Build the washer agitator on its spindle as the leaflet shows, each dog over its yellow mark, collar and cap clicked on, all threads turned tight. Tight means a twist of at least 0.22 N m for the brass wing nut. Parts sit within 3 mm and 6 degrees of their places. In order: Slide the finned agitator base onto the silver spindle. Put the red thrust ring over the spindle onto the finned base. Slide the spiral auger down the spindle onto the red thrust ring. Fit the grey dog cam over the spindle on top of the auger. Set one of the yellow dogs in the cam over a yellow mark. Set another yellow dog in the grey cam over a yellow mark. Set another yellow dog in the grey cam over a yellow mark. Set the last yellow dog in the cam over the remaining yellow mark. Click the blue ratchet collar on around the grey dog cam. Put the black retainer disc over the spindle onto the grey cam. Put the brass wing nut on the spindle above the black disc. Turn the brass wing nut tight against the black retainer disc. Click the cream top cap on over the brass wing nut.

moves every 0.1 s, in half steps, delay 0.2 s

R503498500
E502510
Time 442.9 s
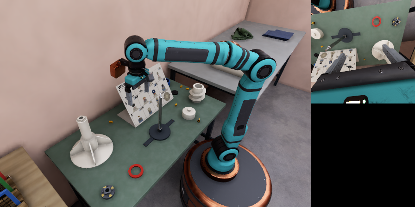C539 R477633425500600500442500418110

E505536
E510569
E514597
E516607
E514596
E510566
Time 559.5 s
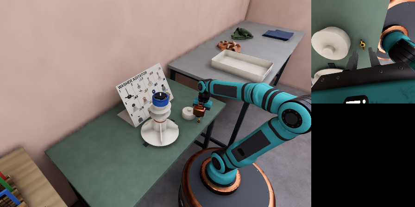C539 R570720483494599487590500457032

R504540503
R504542503
R503538501
R502530499
R502518499
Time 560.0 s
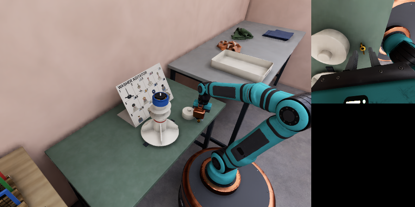C539 R570726483494599487591500458032

R502508499500500500468
hold
hold
hold
R499494498
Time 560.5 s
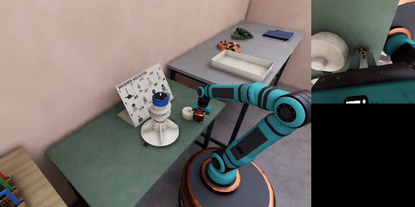C539 R570730484494599487591500458017

R499474498
R497448497
R488414492500498500500
R475386489
R465364485500496500500
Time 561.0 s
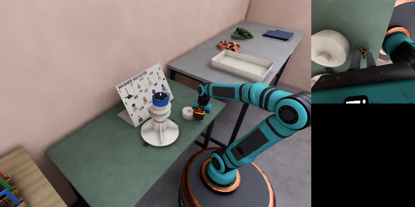C539 R570725483494599487591500458017

R459350483500496500500
R454342481500496500500
R446342478500496500500
R435346476
R425352473498496501500
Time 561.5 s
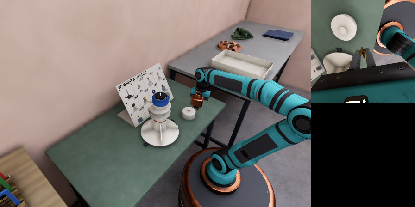C539 R562695480495599488592500460017

R413360469498496501500
R401368466498496501500
R390378463498496501500
R380386460499496503500
R376394459499496503500
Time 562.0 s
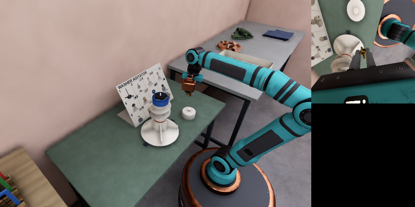C539 R544664474496599488593500463017

R374396457499496503500
R369404456498494501500
R372422456498494501500
R391476459498488501500
R420532465498486501500
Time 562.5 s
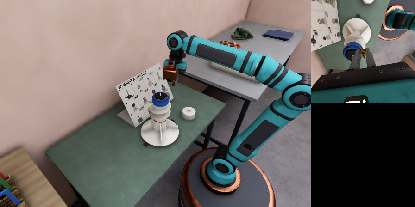C539 R517642465496599488594500466017

R452562476499486503500
R475560487
R490536495
hold
hold
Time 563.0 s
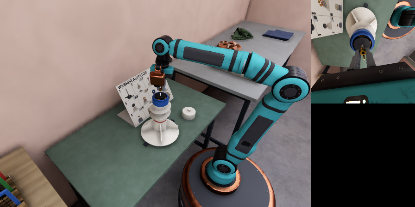C539 R503647460496599487596500474017

R502500499
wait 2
R502500499
R502502499
R502506499
R502510499
R502514499
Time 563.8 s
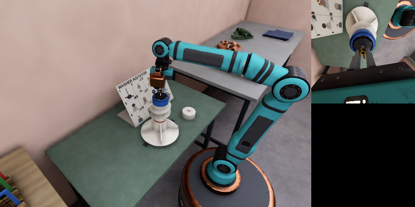C539 R503649459496599487596500474017

R502514499
R502514499
R502514499
R502510499
hold
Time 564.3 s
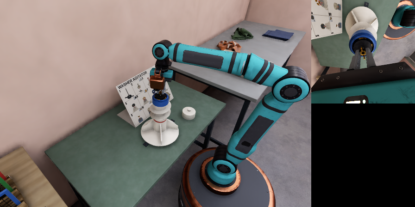C539 R503653460496599487596500474017

hold
hold
R501498498500544500500
R501500498500588500500
R501500497500620500500
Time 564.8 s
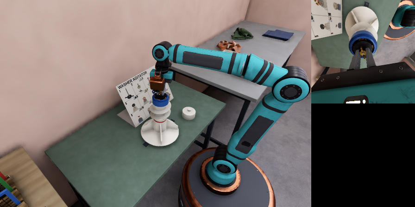C539 R503654460496599487596500474017

R502500499500628500500
R502500499500628500500
R501500498500626500500
R501500498500626500500
R503500499500622500533
